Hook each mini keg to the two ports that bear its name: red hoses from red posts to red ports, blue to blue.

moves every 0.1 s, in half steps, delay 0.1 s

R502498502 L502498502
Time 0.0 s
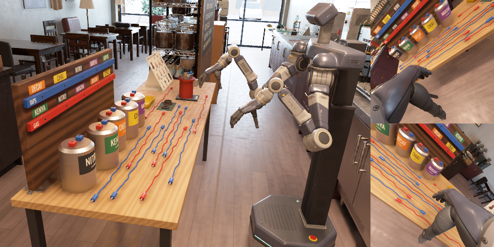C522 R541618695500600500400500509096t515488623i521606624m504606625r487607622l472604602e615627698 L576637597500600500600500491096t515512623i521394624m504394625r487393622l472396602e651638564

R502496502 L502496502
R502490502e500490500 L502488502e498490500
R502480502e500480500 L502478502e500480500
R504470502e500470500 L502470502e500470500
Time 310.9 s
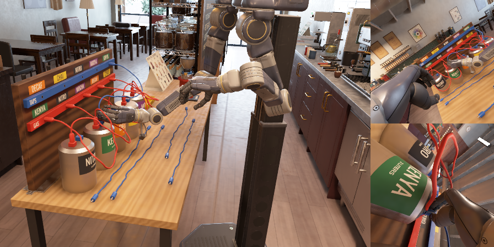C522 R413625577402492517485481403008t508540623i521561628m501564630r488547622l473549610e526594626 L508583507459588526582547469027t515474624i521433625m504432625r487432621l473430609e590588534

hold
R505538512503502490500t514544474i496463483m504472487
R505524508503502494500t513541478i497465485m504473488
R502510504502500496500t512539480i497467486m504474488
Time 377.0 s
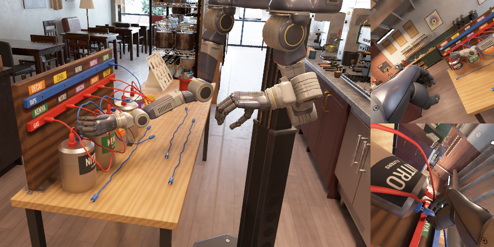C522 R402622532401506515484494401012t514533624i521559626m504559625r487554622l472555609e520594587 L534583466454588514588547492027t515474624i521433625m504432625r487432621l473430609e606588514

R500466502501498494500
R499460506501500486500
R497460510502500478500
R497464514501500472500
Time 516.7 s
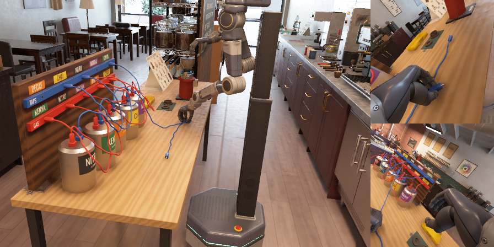C522 R520583757459588475416453471026t515526624i521567625m504567625r487568621l473570609e598590727 L511678707501599511565508425011t515464624i521438626m503440626r487441621l472443609e562595621

L487444489502498498500
L478428476502496500500
L472424460504490500500r501503499
L469426445508482499500
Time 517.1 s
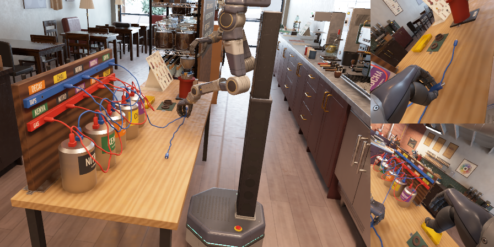C522 R520583757459588475416453471026t515526624i521567625m504567625r487568621l473570609e598590727 L508665703502599512567508427011t515464624i521438626m503440626r487442621l472443609e567594618

L468432435510474501500
L470438430512470501500e546480474
L472442430514468499500
L472444430516468499500
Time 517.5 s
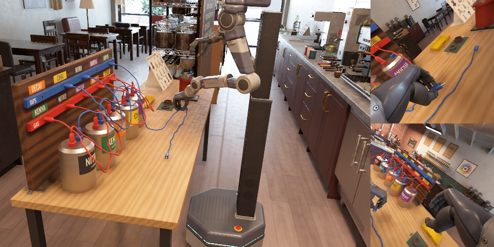C522 R520583757459588475416453471026t515526624i521567625m504567625r487568621l473570609e598590727 L500650689499598521581513443011t516464624i521438626m503440626r488442621l472443609e578590613

L471446428516468501500
L473446428514468499500
L474446430516468499500
L474448430516468499500
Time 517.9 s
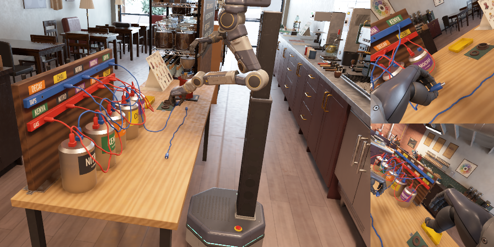C522 R520583757459588475416453471026t515526624i521567625m504567625r487568621l473570609e598590727 L494638673493595532593518467011t516464624i521438626m503440626r488442621l472443609e587585609

L474448432514468497500
L474448434514468495500
L474448434514468495500
L474448436512466495500
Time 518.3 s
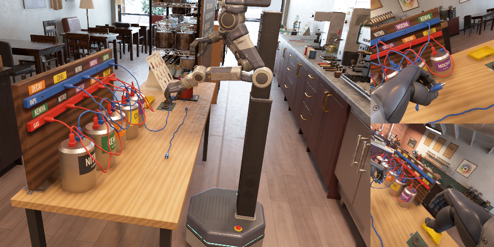C522 R520583757459588475416453471026t515526624i521567625m504567625r487568621l473570609e598590727 L487626659487591540598518493011t516464624i521438626m503440626r488442621l472443609e593582611

L474450438511466493500
L474452440511468493500
L475452442509468493500
L473452444507466491500
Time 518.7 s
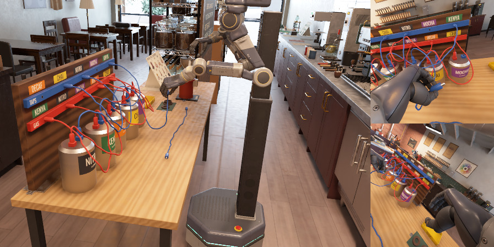C522 R520583757459588475416453471026t515526624i521567625m504567625r487568621l473570609e598590727 L482616647481588544598513516011t516464624i521438626m503440626r488442621l472443609e594583617

L473454446505466491500
L475454446505466491500
L475454448505466491500
L475454448503466492500
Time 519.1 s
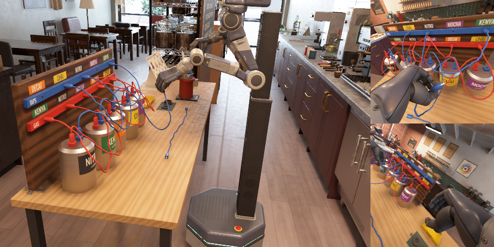C522 R520583757459588475416453471026t515526624i521567625m504567625r487568621l473570609e598590727 L475604633475587543589504545011t516464624i521438626m503440626r488443621l472443609e587588625

L473454448503466492500
L473454448503466492500
L473454450503466494500
L474454452504466496500
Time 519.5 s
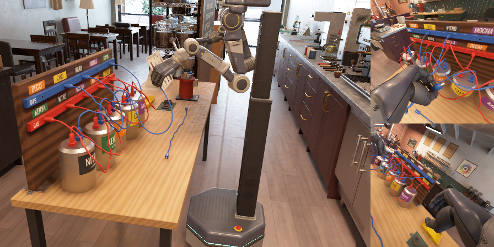C522 R520583757459588475416453471026t515526624i521567625m504567625r487568621l473570609e598590727 L469594621469587538574497567011t516464624i521438626m503440626r488443621l472443609e570594629

L472456456504466496500
L468460463504466496500
L474470474504474498500
L483482486502484498500
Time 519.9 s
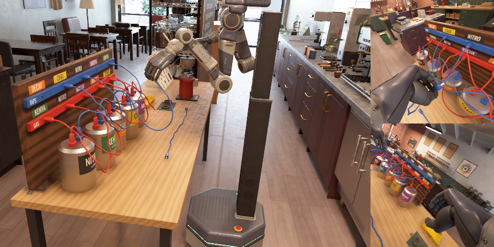C522 R520583757459588475416453471026t515526624i521567625m504567625r487568621l473570609e598590727 L461585612463587532554492584011t516464624i521438626m503440626r488443621l472443609e549596632

L493492493
L500496498
hold
hold
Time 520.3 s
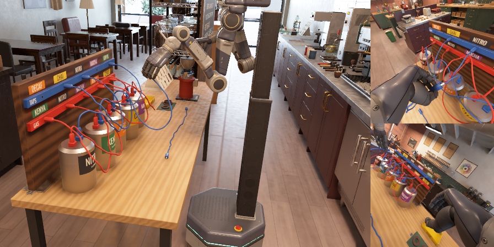C522 R520583757459588475416453471026t515526624i521567625m504567625r487568621l473570609e598590727 L459583610462587531550492586011t516464624i521438626m503440626r488442621l472443609e542595633

hold
hold
hold
L504500502
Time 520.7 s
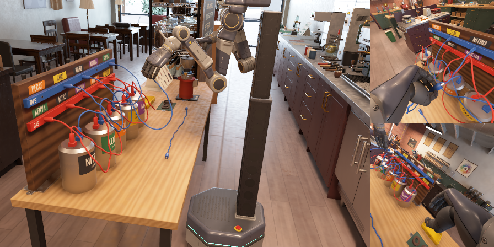C522 R520583757459588475416453471026t515526624i521567625m504567625r487568621l473570609e598590727 L459583610462587531550492586011t516464624i521438626m503440626r488443621l472443609e542595633

hold
hold
hold
hold
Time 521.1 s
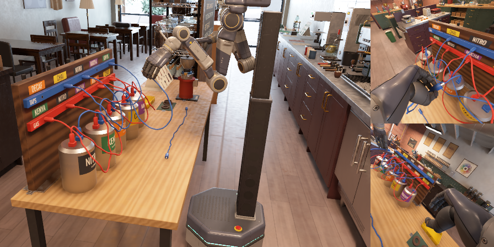C522 R520583757459588475416453471026t515526624i521567625m504567625r487568621l473570609e598590727 L460583611462587531550492586011t516464624i521438626m503440626r488443621l472443609e543595633

B500501500
B502506500
B505514500
B508524500
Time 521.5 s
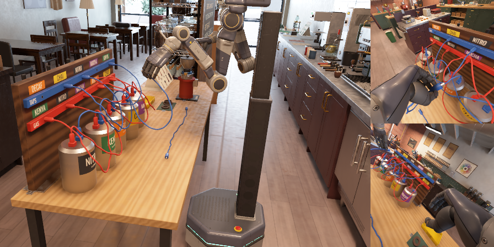C522 R519583756459588475416453471026t515526624i521567625m504567625r487568621l473570609e597590726 L459583610462587530550492586011t516464624i521438626m503440626r488443621l472443609e542595632

B510533500
B512541500
B515547500
B517553500
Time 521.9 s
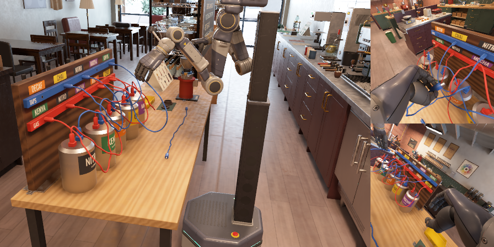C522 R513583743459588475416453471026t515526624i521567625m504567625r487568621l473570609e591590713 L453583597462587530550492586011t516464624i521438626m503440626r488443621l472443609e536595619

B518557500
B518560500
B519561500
B519561500
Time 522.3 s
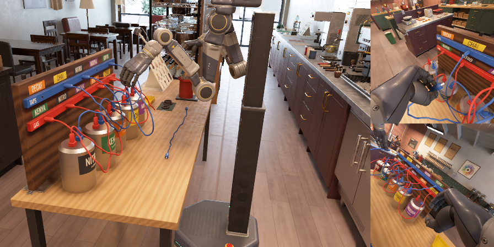C522 R500583716459588475416453471026t515526624i521567625m504567625r487568621l473570609e579590689 L440583570462587530550492586011t516464624i521438626m503440626r488443621l472443609e524595595

B519559500
B518556500
B516552500
B514546499
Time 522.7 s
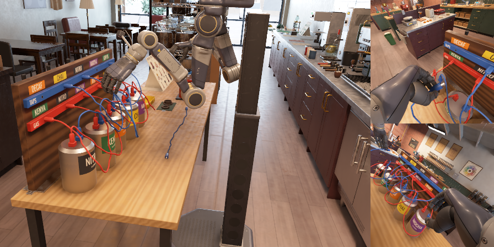C522 R489583693459588476416453471026t515526624i521567625m504567625r487568621l473570609e567590664 L429583547462587531550491586011t516464624i521438626m503440626r488442621l472443609e512595570

B512538499
B510530500
B507522501
B504513500
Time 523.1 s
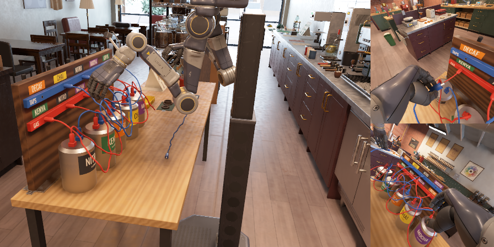C522 R480583675459588476416453471026t515526624i521567625m504567625r487568621l473570609e559590647 L420583529462587531550491586011t516464624i521438626m503440626r488443621l472443609e504595553

hold
hold
hold
L502498500
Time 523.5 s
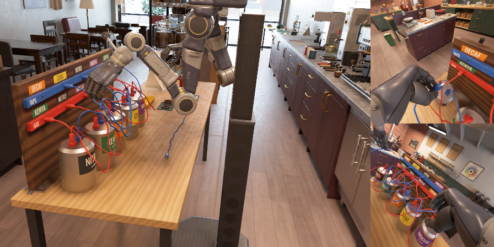C522 R480583674459588475416453471026t515526624i521567625m504567625r487568621l473570609e557590644 L420583528462587531550492586011t516464624i521438626m503440626r488443621l472443609e503595550

L499500494500498500500
hold
hold
hold
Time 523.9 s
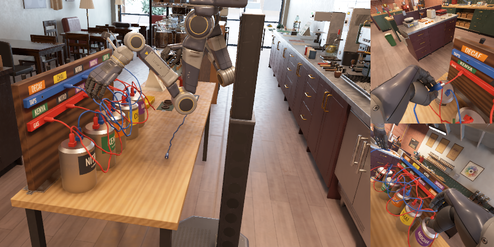C522 R480583674459588475416453471026t515526624i521567625m504567625r487568621l473570609e558590644 L419583528462587530550492586011t516464624i521438626m503440626r488443621l472443609e502595550

hold
L468486507500486502500
L433476510500472502500
L419476511500468498500
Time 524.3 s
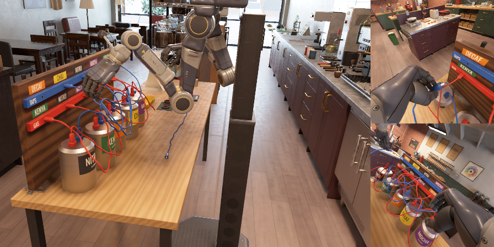C522 R480583674459588476416453471026t515526624i521567625m504567625r487568621l473570609e558590644 L416582528460587529546492588011t516464624i521438626m503440626r488443621l472443609e499594551

L421482509501470492500
L429498511505474488500
L437520510507478483500
L446544507502486482500
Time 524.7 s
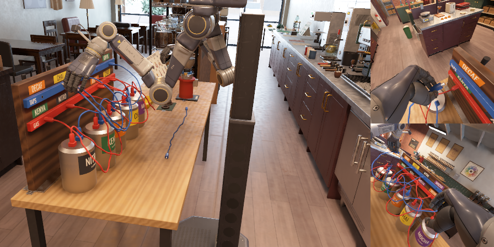C522 R479583674459588475416453471026t515526624i521567625m504567625r487568621l473570609e558590644 L397580531461590521522487597011t516464624i521438626m503440626r488443621l472443609e480587555

L456560506498494482500
L470550505499498486500
L482530502499500490500
L494514501
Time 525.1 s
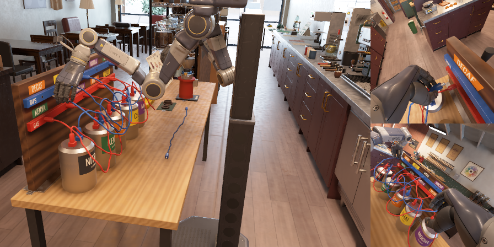C522 R480583674459588476416453471026t515526624i521567625m504567625r487568621l473570609e558590644 L388590532471594519516485598011t516464624i521438626m503440626r488442621l472443609e472583557

L500504500
hold
hold
hold
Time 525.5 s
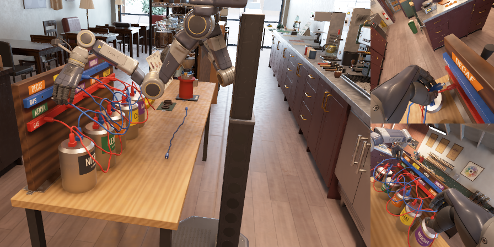C522 R480583674459588475416453471026t515526624i521567625m504567625r487568621l473570609e558590644 L387592532473594519515485598011t516464624i521438626m503440626r488442621l472443609e472582557

hold
hold
L488494501497500488500
L474490504496500478500
L468488505496498474500
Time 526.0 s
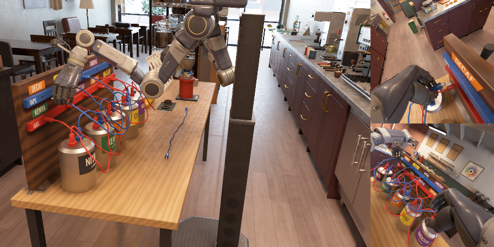C522 R480583674459588476416453471026t515526624i521567625m504567625r487568621l473570609e558590644 L386592532476595518515485598011t516464624i521438626m503440626r488442621l472443609e469581557

L472488503496498476500
L478492502499500486500
L484496501500500496500
L490496501
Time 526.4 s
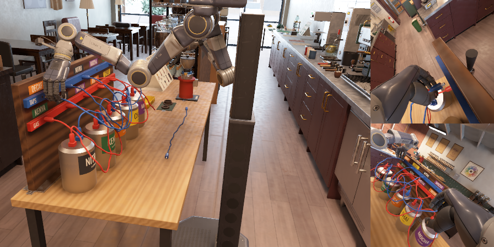C522 R479583674459588475416453471026t515526624i521567625m504567625r487568621l473570609e558590644 L380591533492598515512486598011t516464624i521438626m503440626r488442621l472443609e458570557

L494498501
L492498501
L490498501
L492500503500496500500
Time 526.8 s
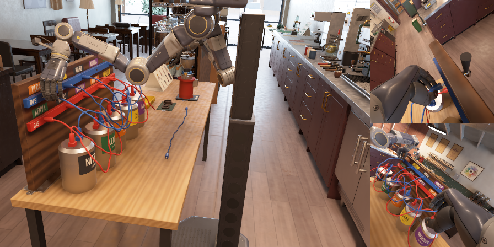C522 R480583674459588476416453471026t515526624i521567625m504567625r487568621l473570609e558590644 L378590533492599515512486598011t516464624i521438626m503440626r488442621l472443609e457568557

L492498503500494500500
L492498503
hold
hold
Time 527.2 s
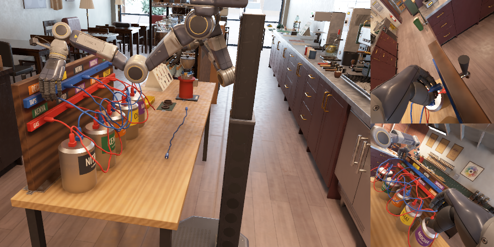C522 R480583674459588476416453471026t515526624i521567625m504567625r487568621l473570609e558590644 L377590534493599515509486599011t515464624i521438626m503440626r488442621l472443609e455566557

hold
Lt505466484i499520492m501512495r500504499l500501500
L494498501t507456474i498527488m502515493r500505498
L484498503500494500500t508455471i498528487m502516492r501506498
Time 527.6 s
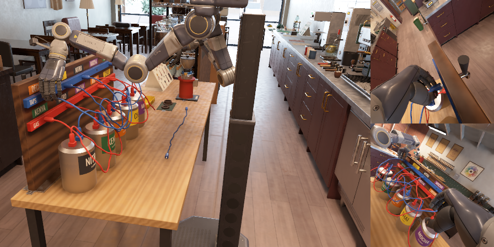C522 R480583674459588475416453471026t515526624i521567625m504567625r487568621l473570609e558590644 L377590534493599515509486599010t515464624i522438626m503439626r487442622l472444609e455566557

L472498507500486500500t508454471
L467498509500484500500i497528487m501517492
L461496512500486502500
L463496511500492504500
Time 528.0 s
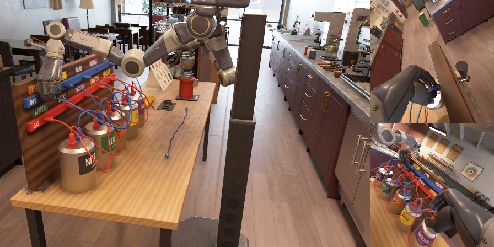C522 R481582674459588476417453471026t515526624i521567625m504567625r487568621l473570609e557590644 L375590534494599514498486599010t511462623i521439626m504436627r488440622l472444609e451561557

hold
Li499529486m500521490l500501500
hold
hold
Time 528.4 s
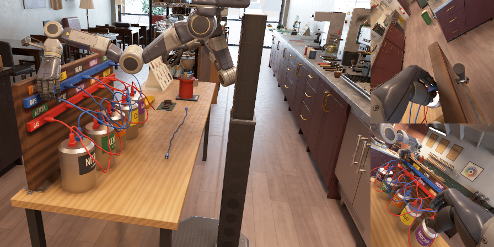C522 R481582674459588476417453471026t515526624i521567625m504567625r487568621l473570609e558590644 L374590534494599514495486599010t511462623i520438626m503437627r487440622l472445609e449558558

hold
hold
hold
hold
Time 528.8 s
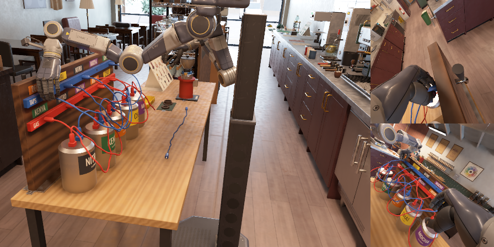C522 R481582674459588476417453471026t515526624i521567625m504567625r487568621l473570609e557590644 L373590534494599514495486599010t510462623i520438626m500437627r487440622l472445609e449558558

hold
hold
L482500504500502504500
L490498503500500502500
L496498500500500500500
